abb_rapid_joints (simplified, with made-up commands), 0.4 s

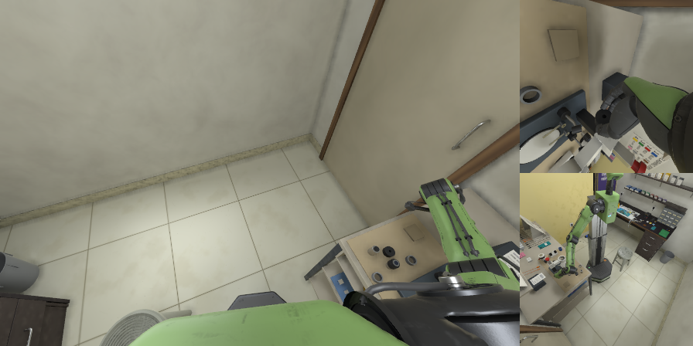R joints 7 47 58 -95 20, 229 -644 138, -88 -8 -46, 29 -86 -41, 29, tips 16 24 124, 24 67 125, 6 68 125, -10 43 55. Torso joints 897. Base. Camera 122 -8 801, 57 -6 -82, -11 -99 0
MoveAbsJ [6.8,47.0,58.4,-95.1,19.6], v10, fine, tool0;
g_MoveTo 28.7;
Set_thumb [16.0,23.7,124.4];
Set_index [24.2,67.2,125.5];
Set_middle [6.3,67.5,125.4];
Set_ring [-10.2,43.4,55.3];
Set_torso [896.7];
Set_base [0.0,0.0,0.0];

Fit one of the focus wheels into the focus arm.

MoveAbsJ [4.2,49.5,56.1,-95.4,19.6], v150, fine, tool0;
g_MoveTo 13.8;
Set_thumb [16.5,34.1,122.3];
Set_index [23.4,61.8,124.3];
Set_middle [6.2,63.2,124.2];
Set_ring [-10.2,43.0,55.7];
